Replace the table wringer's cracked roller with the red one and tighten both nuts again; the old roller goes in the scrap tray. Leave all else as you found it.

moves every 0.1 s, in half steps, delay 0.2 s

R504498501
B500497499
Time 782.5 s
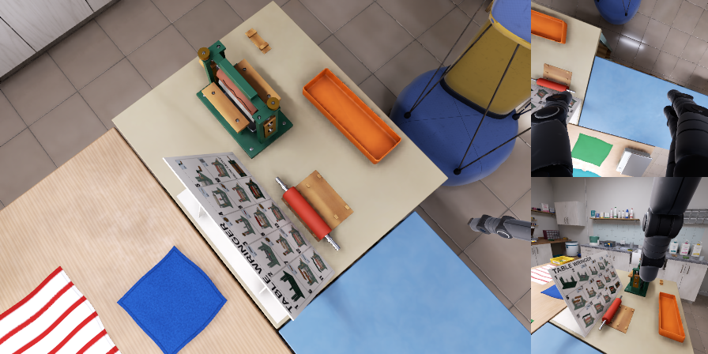C576 R607684259500600500582500443152t500408677i515590678m485590678e581585368

B500488497
B501475494
B501464491
B502455489
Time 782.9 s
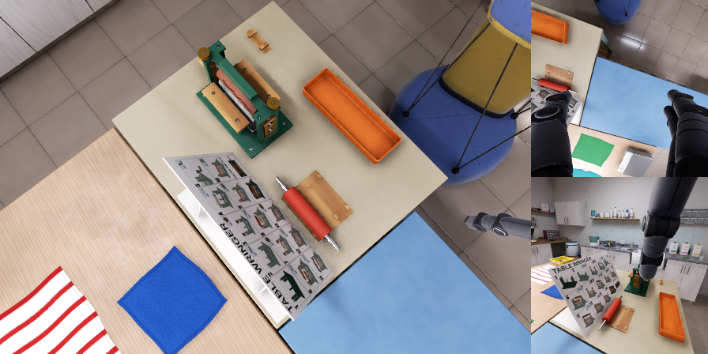C576 R604684261500600500582500443152t500408677i515590678m485590678e579585370

B502449488
B501446487
B501447487
R506496500 B502451488
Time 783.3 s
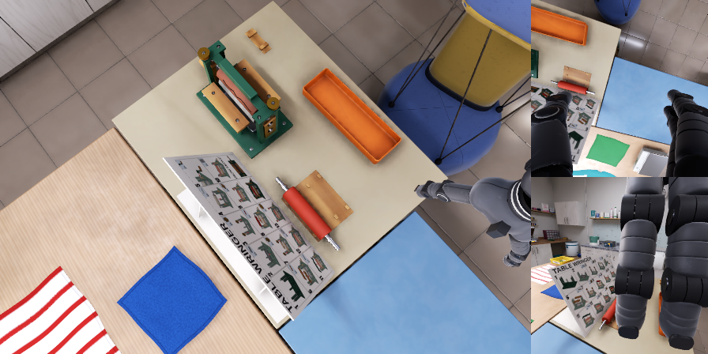C576 R581684275500600500580500440152t500408677i515590678m485590678e562585383

B501458489
B501467491
B501478494
hold
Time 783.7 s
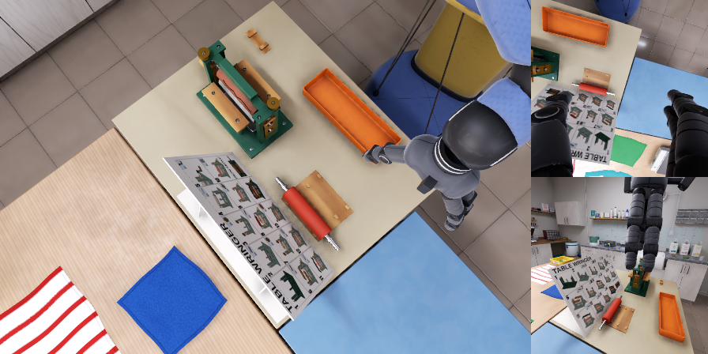C576 R560684290501600500578499437152t500408677i515590678m485590678e544585399

hold
hold
hold
hold
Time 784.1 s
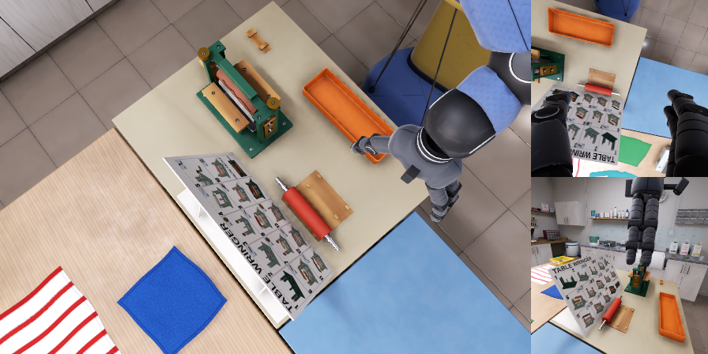C576 R556684293500600500578500437152t500408677i515590678m485590678e539585403

R489498513500490500500t500505500i500495500m500495500
R481498522500478500500t500512500i500488500m500488500
R463496539500464500500t500511500i500489500m500489500
R442496560500452500500t500510499i500490499m500490499
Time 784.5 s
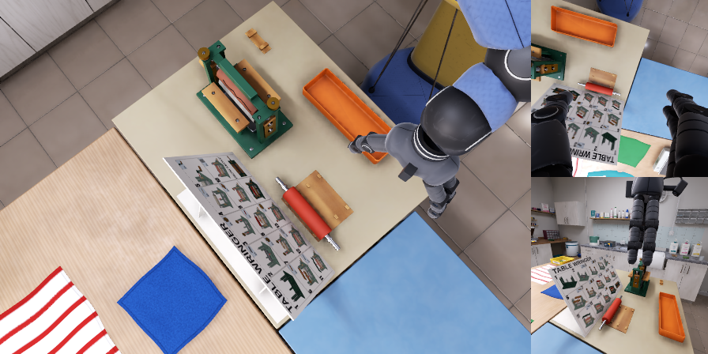C576 R554684295500600500580500441152t500412677i515587679m485587679e538584405

R419494581500446500500t500507499i500489499m500489499e464478579
R406494593500444500500t500506500i500489500m500489500e465476589
R402492596500444500500t500506500i500488500m500488500e463480589
R402494596500444500500t500507500i500487500m500487500e445500586
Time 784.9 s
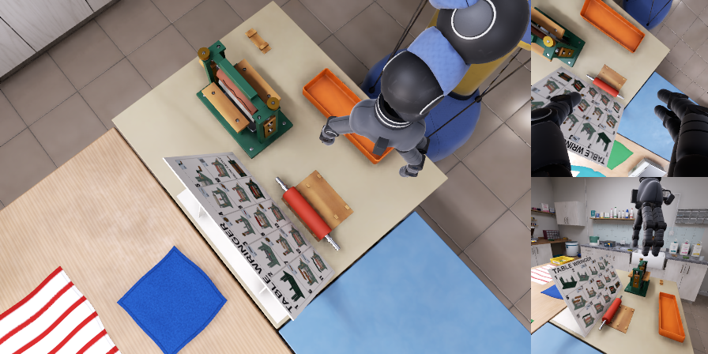C576 R543684306500600500595500467126t500424677i515573678m485573678e532581417

R402496594502446501500t500508500i500488500m500488500e447508584
R400498595502446501500t500508500i500488500m500488500e459506582
R403500592502444501500t500508500i500488500m500488500e454514579
R411506589501444502500t500509500i500488500m500488500
